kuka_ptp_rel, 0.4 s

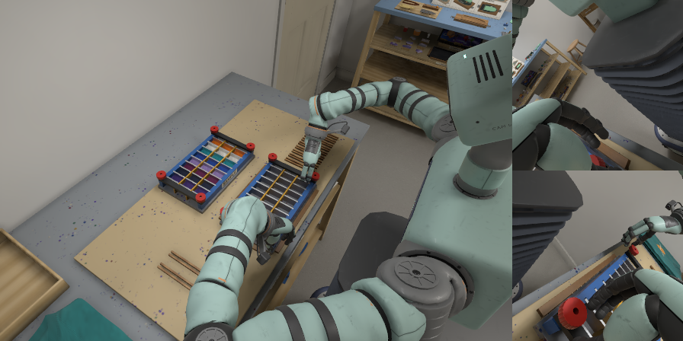R joints 58 63 -49 120 122 -78 -17, 383 -119 76, 0 -1 -100, -18 98 -1, 31, tips 13 17 105, 19 61 106, 5 60 105. L joints 84 75 -83 126 135 -59 -45, 339 137 76, 0 -1 -100, 42 91 0, 31, tips 12 -17 105, 20 -61 106, 6 -60 105. Torso joints 223. Base. Camera 195 530 784, 34 -59 -73, -84 -54 5

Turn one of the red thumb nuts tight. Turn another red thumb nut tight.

R: PTP_REL {A1 -1.83, A2 2.37, A3 0.36, A4 5.77, A5 -2.15, A6 1.99, A7 2.53}
R: GRIP(32.1)
R: SET_index({index_x 1.1, index_y 3.0, index_z 0.0})
L: PTP_REL {A1 0.65, A2 -3.94, A3 0.75, A4 -4.79, A5 1.22, A6 -1.62, A7 0.26}
L: GRIP(31.9)
L: SET_middle({middle_x 0.1, middle_y -2.4, middle_z 1.1})
